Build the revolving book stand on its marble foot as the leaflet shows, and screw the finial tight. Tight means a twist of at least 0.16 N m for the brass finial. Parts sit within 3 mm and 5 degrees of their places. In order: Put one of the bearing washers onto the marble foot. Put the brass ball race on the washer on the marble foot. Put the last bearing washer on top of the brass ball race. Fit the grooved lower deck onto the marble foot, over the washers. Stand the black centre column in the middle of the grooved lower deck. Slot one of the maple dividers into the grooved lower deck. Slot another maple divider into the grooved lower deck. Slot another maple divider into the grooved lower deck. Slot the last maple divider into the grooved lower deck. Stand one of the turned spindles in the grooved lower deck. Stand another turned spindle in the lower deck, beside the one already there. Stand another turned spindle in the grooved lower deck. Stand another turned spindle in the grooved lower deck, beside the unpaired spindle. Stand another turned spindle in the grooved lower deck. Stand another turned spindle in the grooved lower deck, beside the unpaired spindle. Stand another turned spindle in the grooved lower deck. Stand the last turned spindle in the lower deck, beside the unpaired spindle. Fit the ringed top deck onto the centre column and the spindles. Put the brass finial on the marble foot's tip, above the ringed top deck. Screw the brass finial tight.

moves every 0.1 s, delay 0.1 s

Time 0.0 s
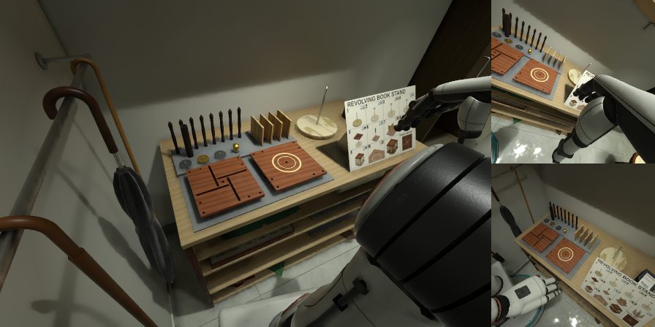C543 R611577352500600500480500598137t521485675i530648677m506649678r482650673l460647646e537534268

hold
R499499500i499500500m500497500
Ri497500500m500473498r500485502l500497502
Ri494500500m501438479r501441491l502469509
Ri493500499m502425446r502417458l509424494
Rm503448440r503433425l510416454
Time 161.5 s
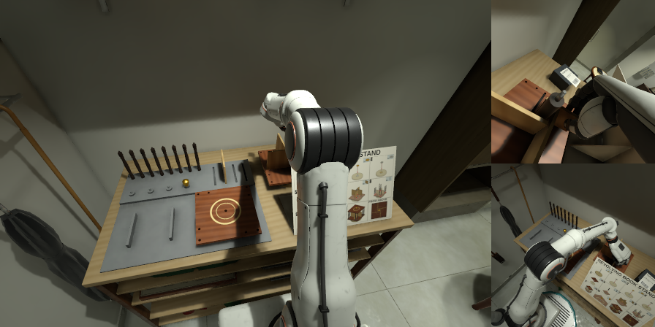C543 R560648423504600500599496514016t521548677i534584678m509585678r486557593l470556584e531550317

hold
hold
Rl501500500
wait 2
R500488499t500497500i500504500m500504500
R500478499
R500477499
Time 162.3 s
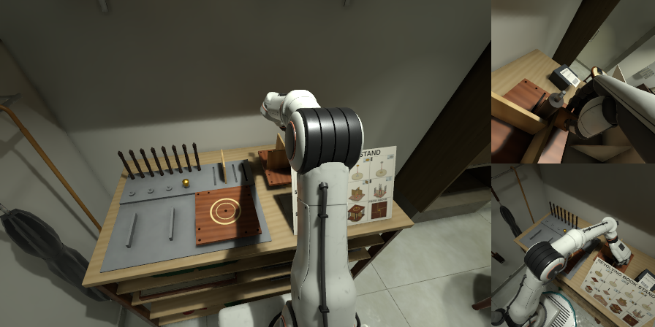C543 R560647423504600500599496514017t521547677i534585678m509585678r486557594l470555584e531550316

R499484499501500500500
R490488499
R479489498502500501500
R465490498502499501500
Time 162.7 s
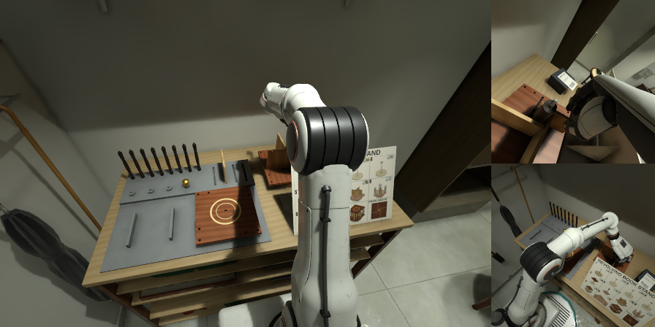C543 R558639423503600501599496513022t521545677i534588678m509589678r486557594l470555584e530548314

R455493497502499501500
R450497497503499501500
R450500497503499501500
R450503498503498502500
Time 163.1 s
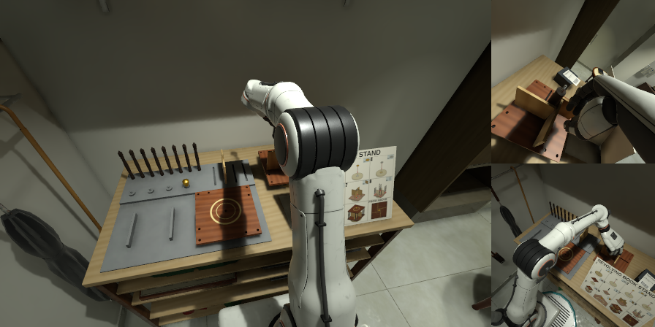C543 R540636422502600505599497514023t521545677i534588678m509589678r486557594l470555584e525547311

R450505499503498502500
R451508499503499502500
R451510500503499502500
R452510501503498502500
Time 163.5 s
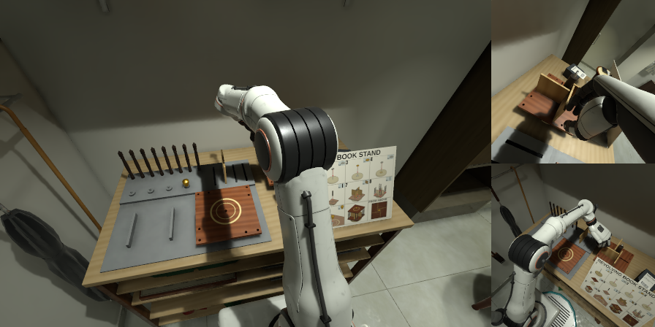C543 R518639422501599510599497516023t521545677i534588678m509589678r486557594l470555584e518549311

R451511501503498502500
R452511500503499502500
R452511501503499503500
R455509501502498502500
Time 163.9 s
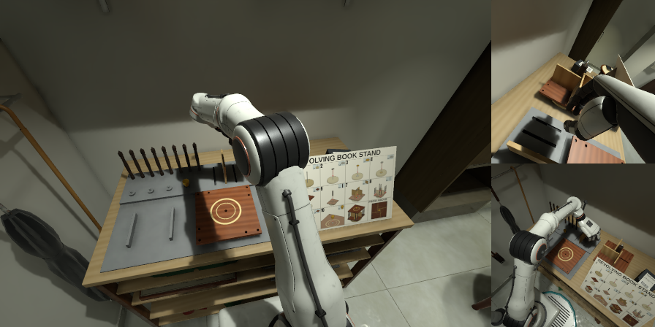C543 R496644423499599515598498518023t521545677i534588678m509589678r486557594l470555584e509553314

R460508500
R470505499
R480503499501500502500
R490501499
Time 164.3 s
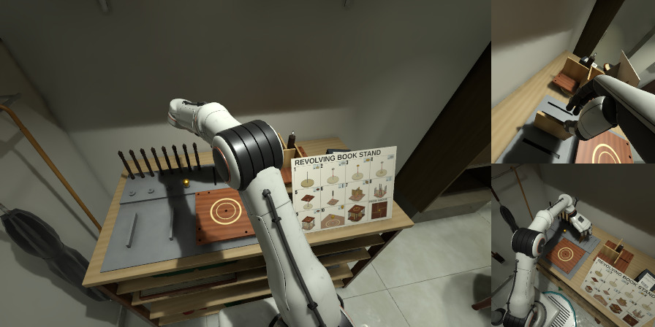C543 R479647423499599516598498519023t521545677i534588678m509589678r486557594l470555584e501558317

hold
hold
hold
hold
